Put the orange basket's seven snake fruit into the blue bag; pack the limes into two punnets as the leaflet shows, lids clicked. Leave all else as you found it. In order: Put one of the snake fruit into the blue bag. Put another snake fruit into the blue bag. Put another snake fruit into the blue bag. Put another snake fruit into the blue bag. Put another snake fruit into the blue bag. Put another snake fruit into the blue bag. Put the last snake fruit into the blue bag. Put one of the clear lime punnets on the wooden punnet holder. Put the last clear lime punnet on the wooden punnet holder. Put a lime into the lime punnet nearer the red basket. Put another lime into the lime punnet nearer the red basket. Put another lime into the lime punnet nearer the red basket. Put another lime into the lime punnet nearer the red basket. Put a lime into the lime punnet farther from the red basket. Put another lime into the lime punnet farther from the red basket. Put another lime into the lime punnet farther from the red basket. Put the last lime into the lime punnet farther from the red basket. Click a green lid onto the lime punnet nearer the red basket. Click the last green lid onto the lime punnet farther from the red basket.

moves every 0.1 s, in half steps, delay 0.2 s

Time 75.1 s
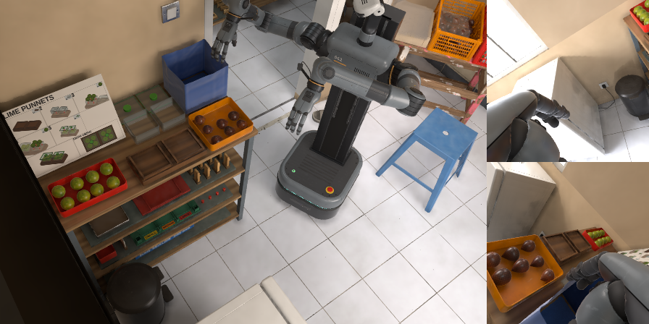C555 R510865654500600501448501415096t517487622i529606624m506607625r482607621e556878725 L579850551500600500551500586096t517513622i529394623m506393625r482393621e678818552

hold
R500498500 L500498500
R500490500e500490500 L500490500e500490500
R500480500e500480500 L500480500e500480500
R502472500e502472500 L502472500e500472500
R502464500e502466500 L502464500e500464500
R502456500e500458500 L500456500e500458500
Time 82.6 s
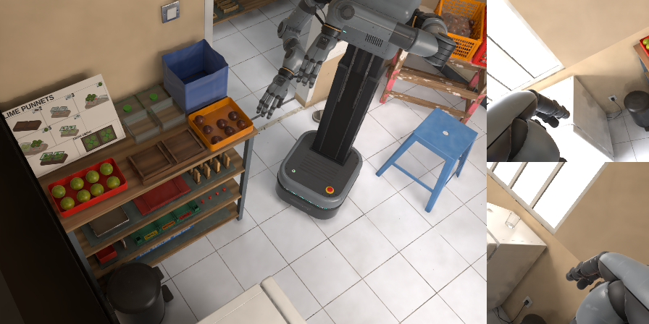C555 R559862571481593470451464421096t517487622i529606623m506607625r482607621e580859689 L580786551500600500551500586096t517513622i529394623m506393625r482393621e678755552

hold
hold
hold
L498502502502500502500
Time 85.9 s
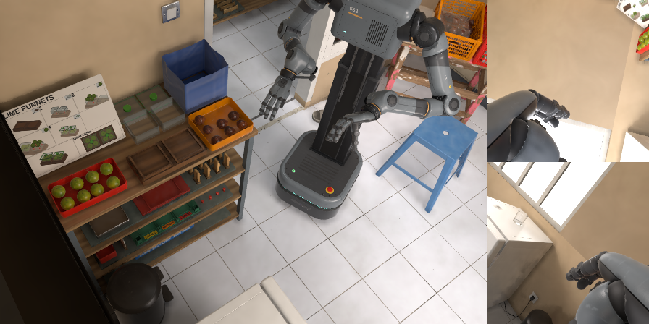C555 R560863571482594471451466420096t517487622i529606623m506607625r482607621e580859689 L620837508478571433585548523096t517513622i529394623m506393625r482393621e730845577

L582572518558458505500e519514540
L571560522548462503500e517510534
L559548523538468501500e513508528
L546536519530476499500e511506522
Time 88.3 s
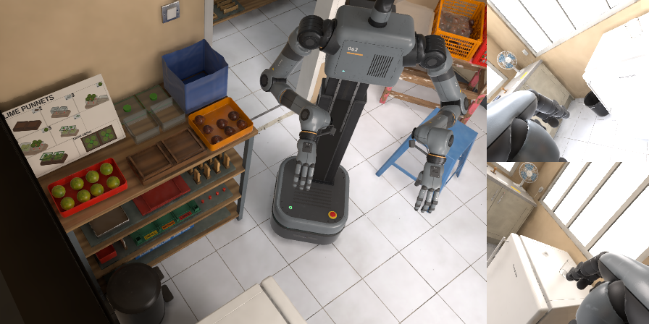C555 R591863483496594466490466407096t517487622i529606623m506607625r482607621e558859591 L695863472499599486510514598096t517513622i529394623m506393625r482393621e742849575

B560504564
B554503559
B548503553
B541502543
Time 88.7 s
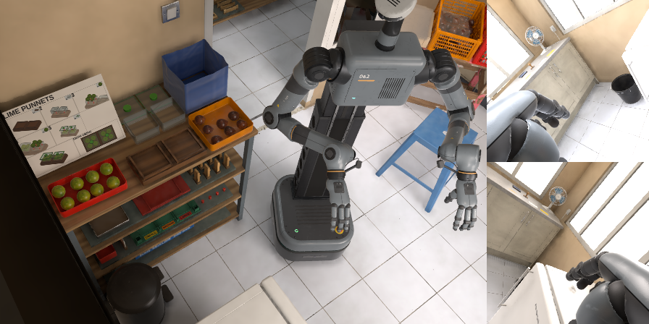C555 R618863446503594466510466407096t517487622i529606623m506607625r482607621e564859547 L723863458502599486489514598096t517513622i529394623m506393625r482393621e747849569

R498498506 B532502534
L496496504 B524501525
B514501514
R494496506 L496496504 B505501505
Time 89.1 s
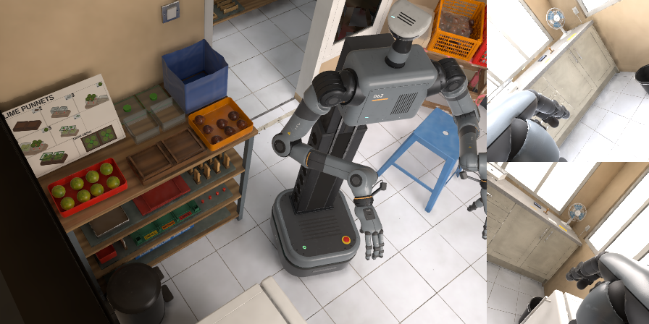C555 R639863428508594467523466409096t517487622i529606623m506607625r482607621e570859523 L741863453503599486477514596096t517513622i529394623m506393625r482393621e750849566

hold
hold
hold
hold
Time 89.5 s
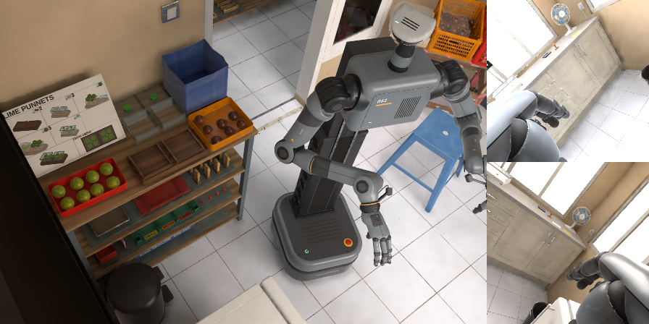C555 R641863426508594467523466409096t517487622i529606623m506607625r482607621e571859522 L742862452503599486476514596096t517513622i529394623m506393625r482393621e750849565

hold
hold
hold
B500500500
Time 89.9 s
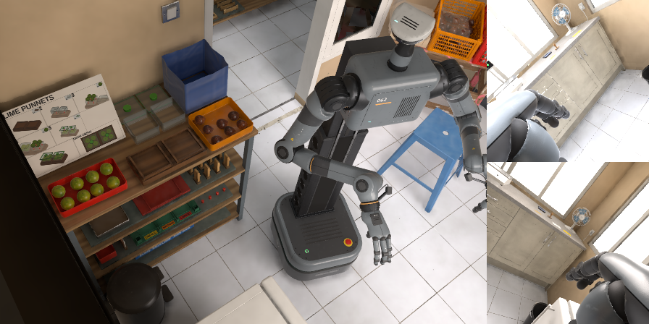C555 R641863426508594467524466409096t517487622i529606623m506607625r482607621e571859522 L743863452503599486475514596096t517513622i529394623m506393625r482393621e750849566

B500500498
B502500494
B504500489
B505500482
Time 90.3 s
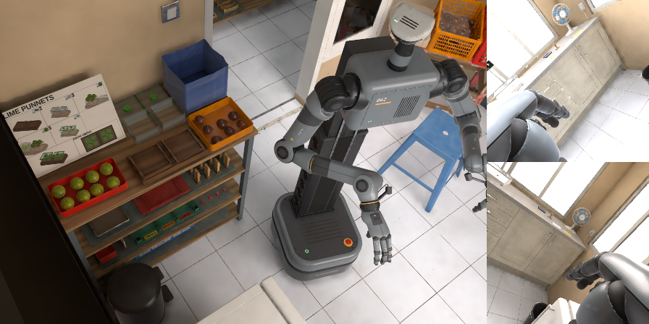C555 R641862426508594467524466409096t517487622i529606623m506607625r482607621e571859522 L743862452504599486475514596096t517513622i529394623m506393625r482393621e750849565

B507500476
B509500470
R498500500 L498500498 B511500466
B512499461
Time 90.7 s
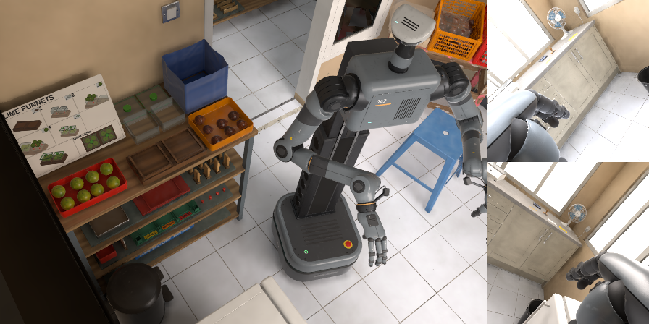C555 R634863424506594466519466408096t517487622i529606623m506607625r482607621e569859524 L737863445503599486480514597096t517513622i529394623m506393625r482393621e751849556

R498500498 B514499456
L498500498 B515499451
B516499447
B518499442
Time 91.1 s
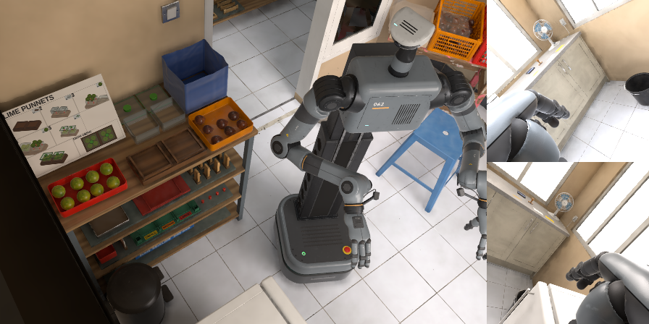C555 R619862421502594466508466406096t517487622i529606623m506607625r482607621e566859528 L724863429501599486492514599096t517513622i529394623m506393625r482393621e750849537

B520499437
R498502500 B521498433
B522498429
B523498427
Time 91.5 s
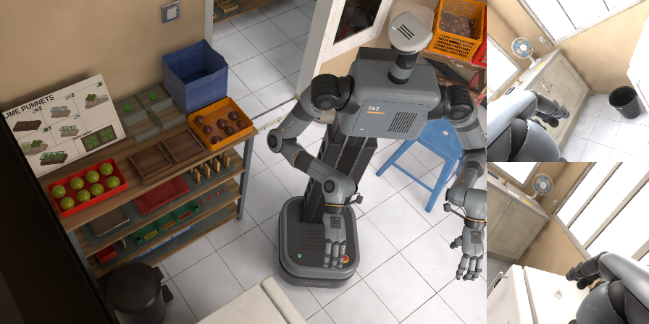C555 R597862420497594466492466406096t517487622i529606623m506607625r482607621e563859535 L702862410499599486509514599096t517513622i529394623m506393625r482393621e746849511

B524498425
B525498421
L498500500 B526497419
B526497418
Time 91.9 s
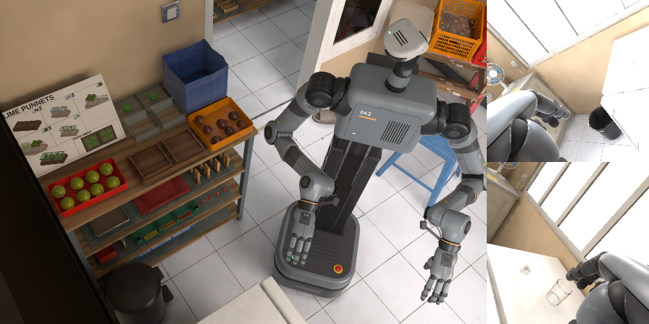C555 R569863424489594467472466410096t517487622i529606623m506607625r482607621e560859544 L669863392496599486530514594096t517513622i529394623m506393625r482393621e733849479

B527497417
B527497417
B527497416
B528497416
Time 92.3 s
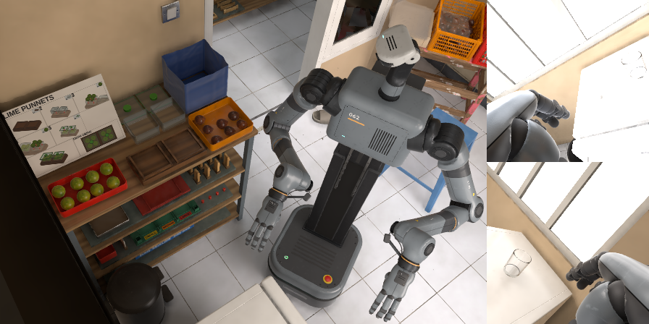C555 R538863436482594471450466420096t517487622i529606623m506607625r482607621e560859555 L627863380492599488553514584096t517513622i529394623m506393625r482393621e711849449

B528497417
B528497417
B527497417
B527497418
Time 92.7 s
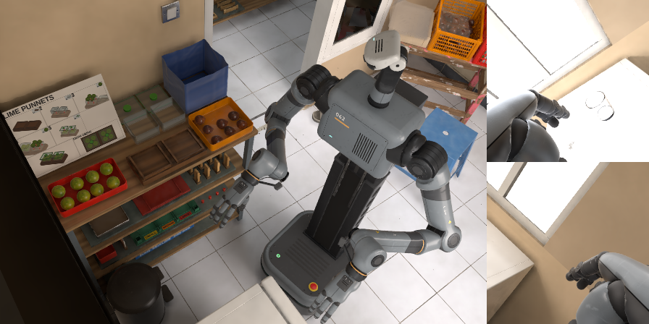C555 R511863457475594477431466436096t517487622i529606623m506607625r482607621e563859565 L582863379489599490573514567096t517513622i529394623m506393625r482393621e681849423

B527497419
B527497421
B526497422
B525497424
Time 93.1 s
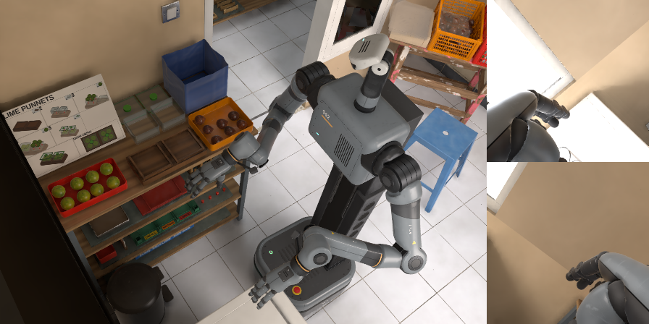C555 R490863483470594484417466456096t517487622i529606623m506607625r482607621e568859574 L539863390487599493588514546096t517513622i529394623m506393625r482393621e646849407

B525497426
B524497430
L502498502 B522497433
B521498436
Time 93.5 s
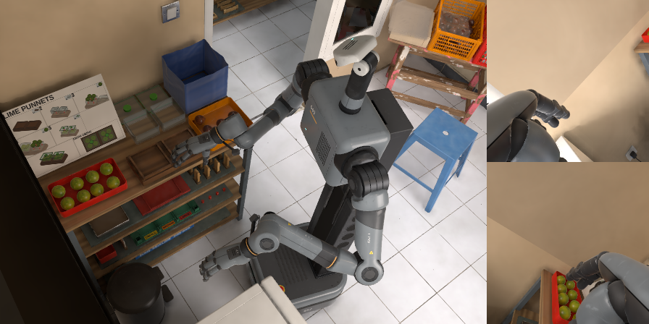C555 R477863511467594492409466477096t517487622i529606623m506607625r482607621e575859582 L502863409486599497596514524096t517513622i529394623m506393625r482393621e611849401

B520498439
B519498441
B518498445
B517498450
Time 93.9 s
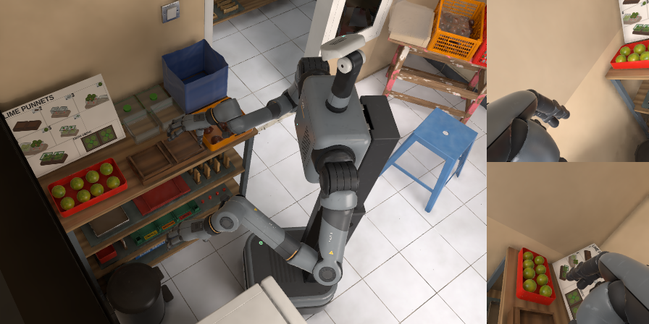C555 R472863537466594499406466496096t517487622i529606623m506607625r482607621e582859586 L476863432486599499599514504096t517513622i529394623m506393625r482393621e582849402

B515498455
B513498460
R502498498 B512498463
L502500498 B510498469
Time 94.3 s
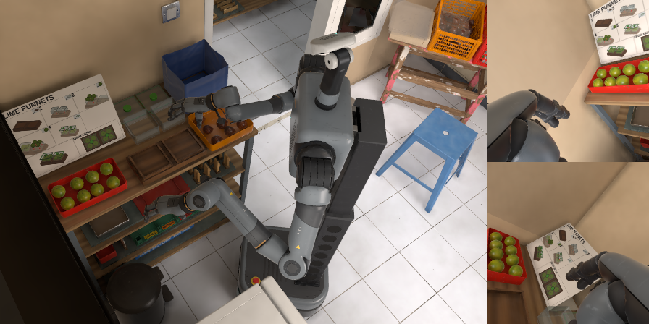C555 R471863557466594504407466510096t517487622i529606623m506607625r482607621e587859589 L459863453486599502598514489096t517513622i529394623m506393625r482393621e560849406

L502500498 B508498473
B507498478
L502498498 B506498482
R500498496 B504498488
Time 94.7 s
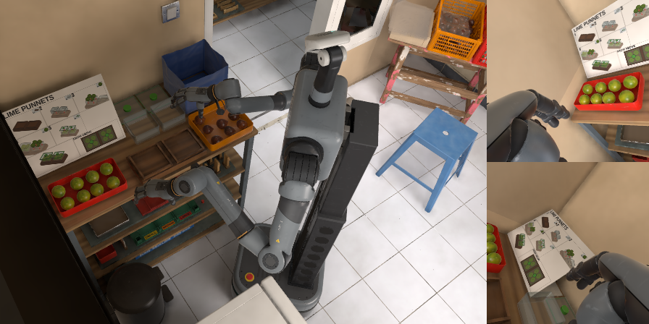C555 R473863569467594507408466519096t517487622i529606623m506607625r482607621e590859590 L451863466486599503597514480096t517513622i529394623m506393625r482393621e548849410

B501498493
hold
hold
B501500498
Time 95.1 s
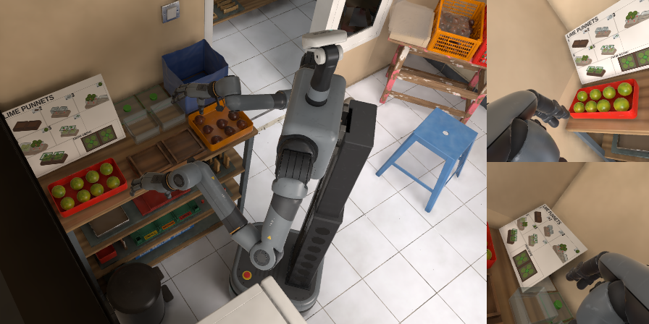C555 R473863572467594508408466521096t517487622i529606623m506607625r482607621e591859590 L448863470486599503596514477096t517513622i529394623m506393625r482393621e545849411

B503500492
B507500481
B511500468
R498502504 L496500506 B514499459
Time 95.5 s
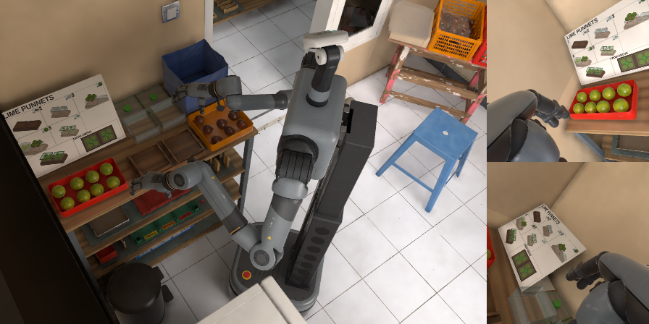C555 R474862574467594509409466523096t517487622i529606623m506607625r482607621e592859590 L447862473486599504596514475096t517513622i529394623m506393625r482393621e541849413

B517499452
B520499446
R500500504 B522499441
B524499435
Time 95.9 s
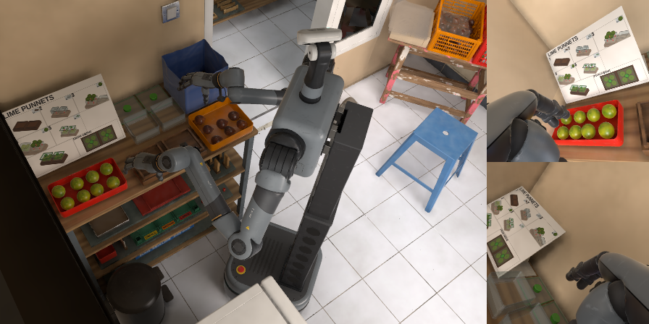C555 R479862594469594514414466537096t517487622i529606623m506607625r482607621e599859591 L437862498487599506591514461096t517513622i529394623m506393625r482393621e519849425

B525499432
B525499431
L502500502 B525499431
R504500500 B524499433
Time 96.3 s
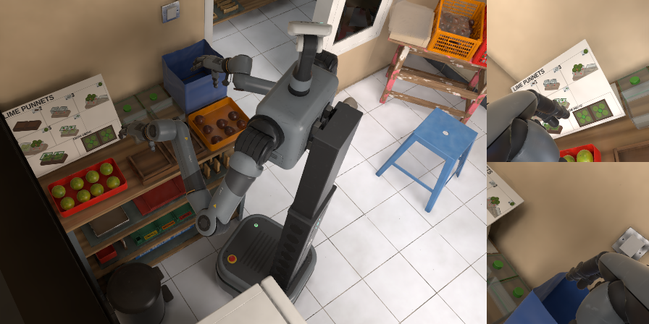C555 R491862620472594520424466555096t517487622i529606623m506607625r482607621e608859591 L429863536489599509580514442096t517513622i529394623m506393625r482393621e492849447

B522499436
B519499444
R500498498 B517500451
B514500459
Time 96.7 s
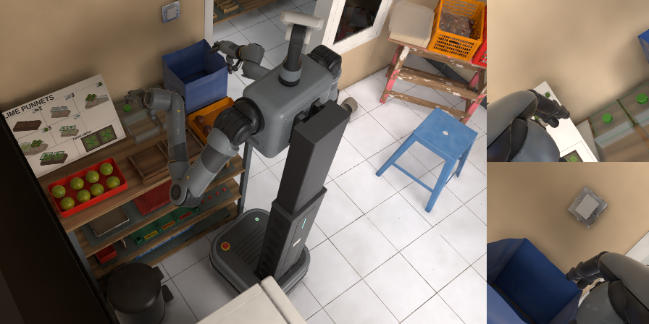C555 R508863643477594526437466570096t517487622i529606623m506607625r482607621e616859589 L430863573491599511566514426096t517513622i529394623m506393625r482393621e473849472

B511500467
R500500496 L500500496 B507500477
B503500490
R498498496 L500498494
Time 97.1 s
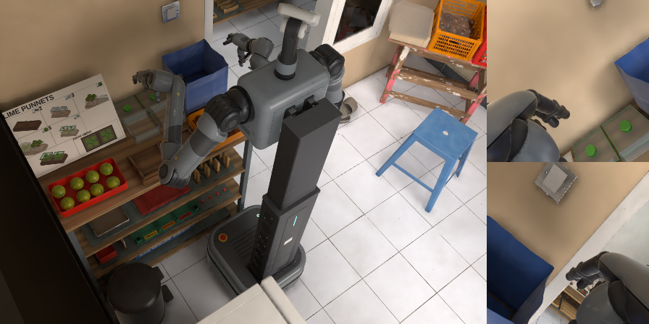C555 R519863653481594528446466577096t517487622i529606623m506607625r482607621e619859587 L433863593492599512557514419096t517513622i529394623m506393625r482393621e466849485

hold
hold
hold
hold
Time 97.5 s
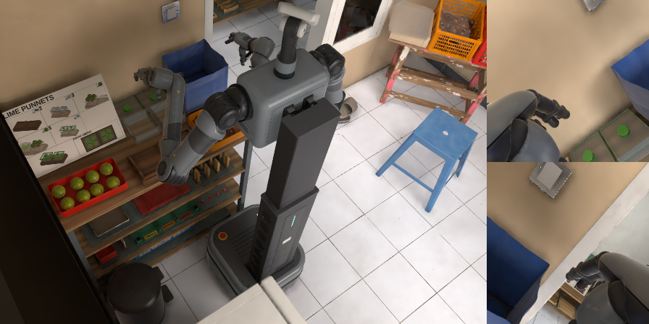C555 R519862653481594528446466577096t517487622i529606623m506607625r482607621e618859588 L433862593492599512556514419096t517513622i529394623m506393625r482393621e466849485

B500500500
Rr500495501
Rr502473499
Rr505441478
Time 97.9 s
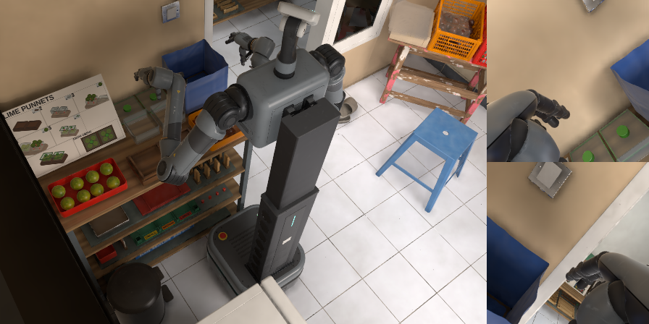C555 R520863653481594528446466577096t517487622i529606623m506607625r482607621e619859588 L433863594492599512556514418096t517513622i529394623m506393625r482393621e466849485

Rr504441453
Rr502465449
Rr500491467
Rr500499491
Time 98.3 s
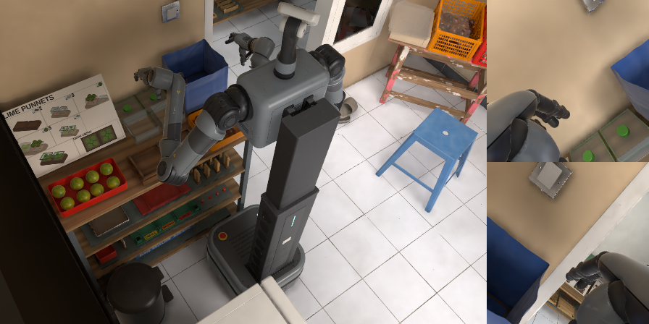C555 R520862653481594528446466577096t517487622i529606623m506607625r487543588e619859588 L433863594492599512556514419096t517513622i529394623m506393625r482393621e466849485

Rr500500497
R500504494t500504501i500496501m500496500 L500504494
R501516480t500510502i499491501m500490500 L496516484498500498500
R503530464t500511501i499489501m500488500 L493530468494498496500
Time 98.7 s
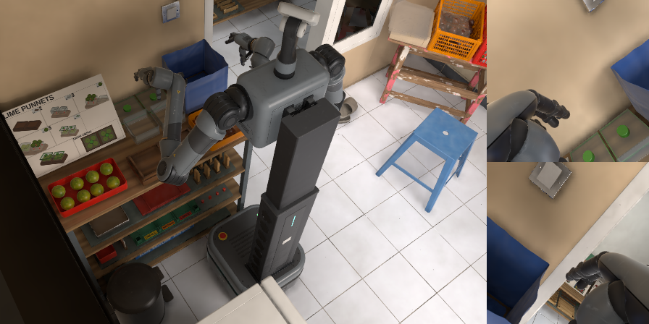C555 R520863653481594528446466577096t517487622i529606624m506607625r487540568e619859587 L433863594492599512556514419096t517513622i529394623m506393625r482393621e466849484

R503546444t500512501i499488500m500488500 L489546448492498494500
R502552436498494496500t500509500i499493500m500493500 L486554438490498492500
R503548444494484490500t500508501r500500499 L486558436490496492500
R503542456490476486500t500501500 L487554444490496494500
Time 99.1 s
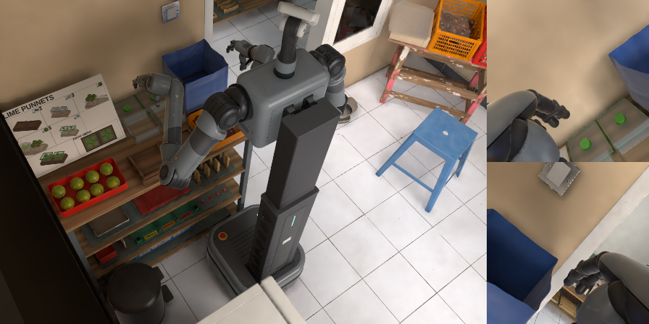C555 R520871644481594528446466577075t517501624i528592625m506593625r487540567e623859578 L432871585495600507557508419096t517513622i529394623m506393625r482393621e470847476

R501540464486472484500t500502500i500499500m500499500 L489540460492498496500
R501538468486470482500t500514499i499493500m500493499r500500498 L493526476494500496500
R501538468488470482500t500501500i500497500m500496500r500500501 L498512490
R501538466488472482500t500507500i500495500m500494500r500500499
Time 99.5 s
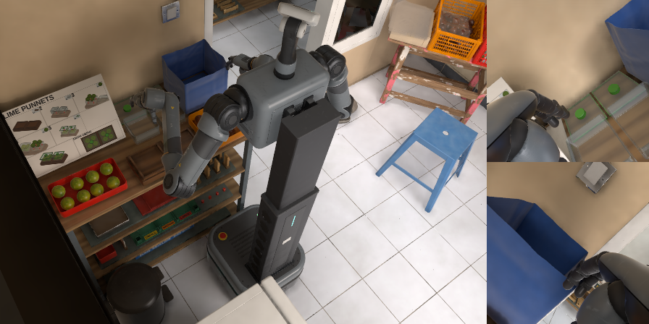C555 R520880634487598518429478568068t517505624i527589625m506591625r487540566e628857582 L429881574500600500559501419096t517513622i529394623m506393625r482393621e473846470

R499536468488472484500t500494500i500501500m500500501r500500501
R499538468488472484500m500501500
R501542472488472482500 L500500500
R501542476486474482500i500501500
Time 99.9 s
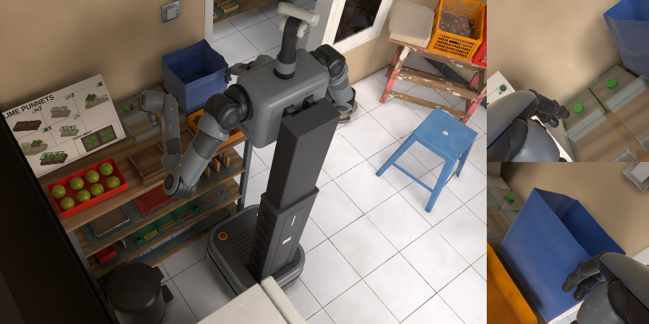C555 R521888626497600507414494551059t517510624i527585625m506586625r487540566e629854589 L429882573500600500559500419096t517513622i529394623m506393625r482393621e473845470

R499542480488474484500
R498538484490478486500
R498528490492484490500e491492530
R500518496494490494500e495492522
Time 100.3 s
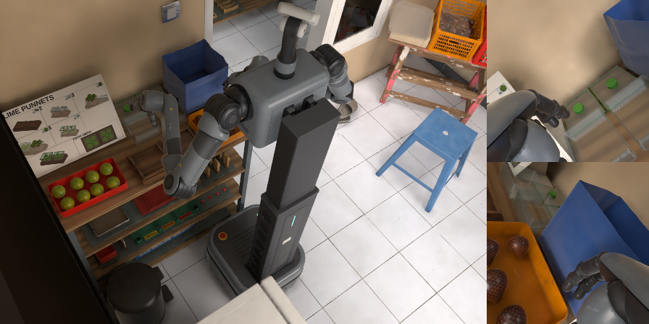C555 R521898620509600499406509533064t517507624i527587625m506587624r487540566e627853596 L429882573500600500559500419096t517513622i529394623m506393625r482393621e473845470

Re498496508
R500502500500498500500
R500500500
hold
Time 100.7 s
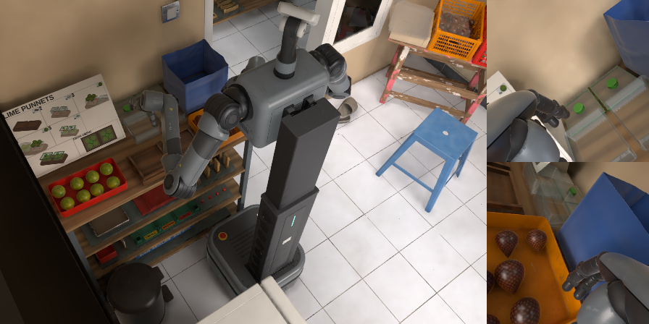C555 R521902619514599496404514526064t517507624i527587625m506587624r487540566e626852599 L429882573500600500559500419096t517513622i529394623m506393625r482393621e473845470

R498504496500502500500
R496518488500506500500
R493536478500508500500
R493554468500512500500
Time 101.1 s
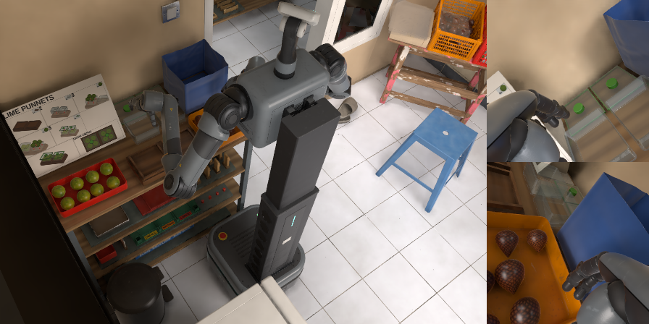C555 R521902619514599496405514527064t517507624i527587625m506587624r487540566e625853598 L429882573500600500559500419096t517513622i529394623m506393625r482393621e473845470

R493564466500514500500
R495562480
R500554492500504502500
R502542500
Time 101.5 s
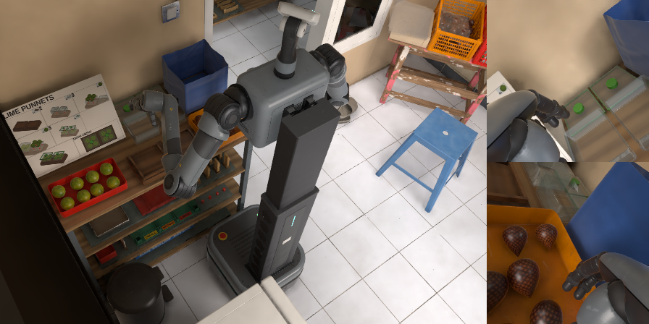C555 R519914612514599495407515535064t517507624i527587625m506587624r487540566e623857590 L429882573500600500559500419096t517513622i529394623m506393625r482393621e473845470

R502528502
R502514502
Rt500503500i500497500m500496501
Rt500509500i499491500m500491501
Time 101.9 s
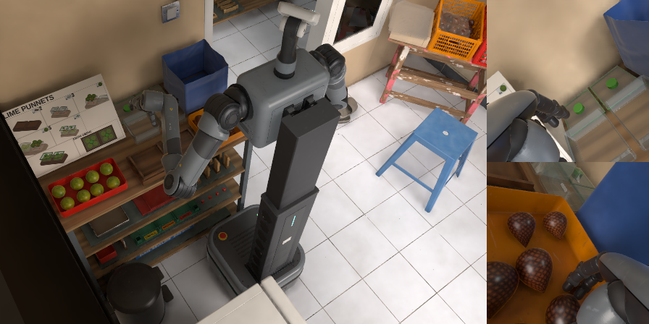C555 R519921612512599495407513536063t517507624i527585625m506586624r487540566e623857589 L429882573500600500559500419096t517513622i529394623m506393625r482393621e473845470

R504508500500500496500t500511500i499488500m500488500
Rt500510500i499488500m500488500
Rt500499500i500495500m500495500
Rt500502500i500501500m500501500r500500499
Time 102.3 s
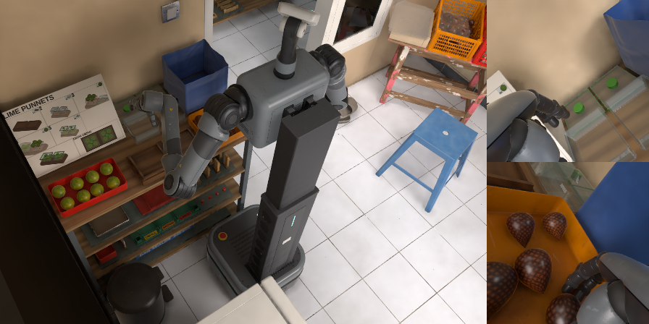C555 R519922612512599495407512536046t517515624i526577625m506577625r487540566e623857589 L429882573500600500559500419096t517513622i529394623m506393625r482393621e473845470

Rt500508499i500499500m500499499r500500497
Rt501513498i500498499m500498498
Rt501510498i500497499m500496498r500500497
Rt501512498i499492499m500491498r500500497
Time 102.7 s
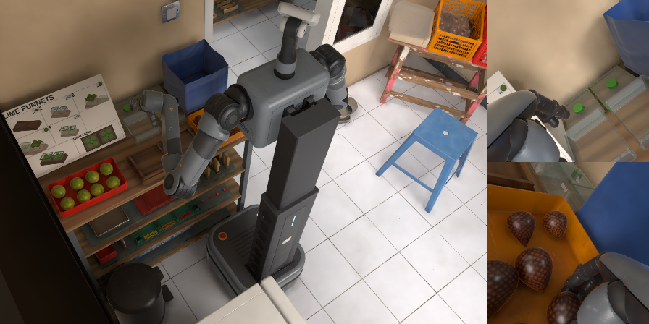C555 R519922612512599495407513536043t517516624i526576625m506576625r487540565e623857589 L429882573500600500559500419096t517513622i529394623m506393625r482393621e473845470

Rr500500497
Rr500500497
R504506500r500500497
R504498500m500493499
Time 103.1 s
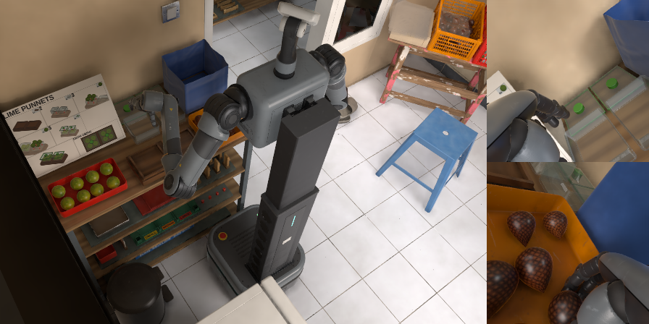C555 R519922612512599495407513536040t517518623i526575624m506575624r487540561e623857589 L429882573500600500559500419096t517513622i529394623m506393625r482393621e473845470

R502480498t500512498r500501498
R500460498
R498452498
R498462498r500501499
